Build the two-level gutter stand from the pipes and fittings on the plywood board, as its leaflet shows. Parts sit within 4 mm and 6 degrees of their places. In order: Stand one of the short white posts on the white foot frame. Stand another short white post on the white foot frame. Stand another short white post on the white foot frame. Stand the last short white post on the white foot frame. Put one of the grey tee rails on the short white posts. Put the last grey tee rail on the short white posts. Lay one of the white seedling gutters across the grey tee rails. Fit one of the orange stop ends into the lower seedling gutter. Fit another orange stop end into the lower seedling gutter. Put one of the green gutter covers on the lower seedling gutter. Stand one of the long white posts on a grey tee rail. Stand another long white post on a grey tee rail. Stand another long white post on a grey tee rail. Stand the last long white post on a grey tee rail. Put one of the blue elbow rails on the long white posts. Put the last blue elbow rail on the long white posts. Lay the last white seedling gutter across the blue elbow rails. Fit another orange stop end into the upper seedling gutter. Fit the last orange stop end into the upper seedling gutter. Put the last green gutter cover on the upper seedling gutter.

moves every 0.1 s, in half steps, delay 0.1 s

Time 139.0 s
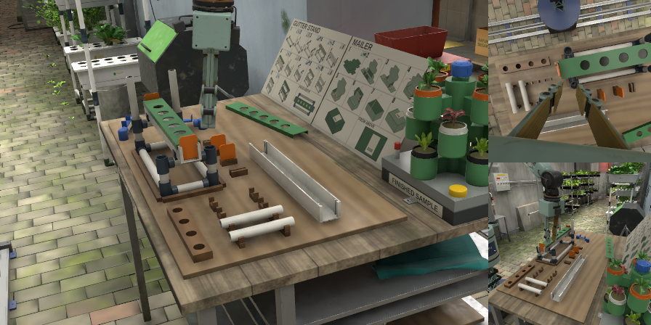C523 R473610568484599500496499600037e391462544

R559542429495482525500
R557544432492482523500
R552542438492482523500
R550542440490482521500
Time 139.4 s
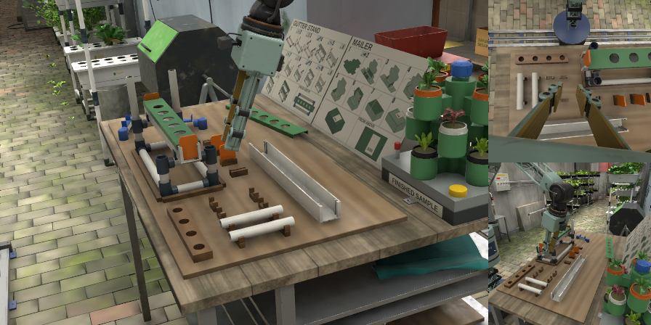C523 R486618553465594495483498598037e412485539

R548540441490484521500
R546540443490484519500
R546540443492486517500
R543540445492488515500
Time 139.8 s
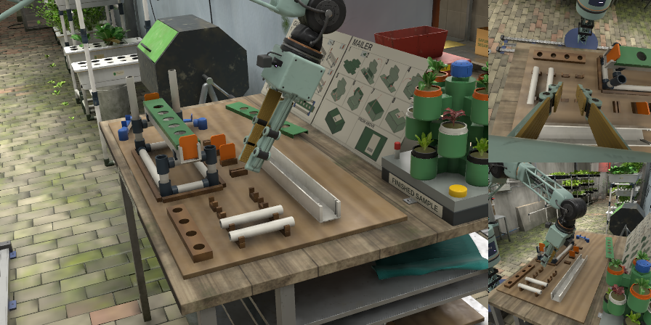C523 R497626541451586487471498596037e428511536

R539540450493492509500
R532536460494496505500
R521524470
R512518483496498498500
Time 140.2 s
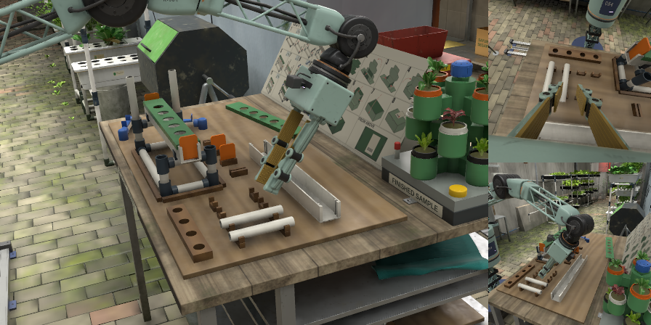C523 R505634530445582482467498594037e437534533

hold
hold
hold
R500500500
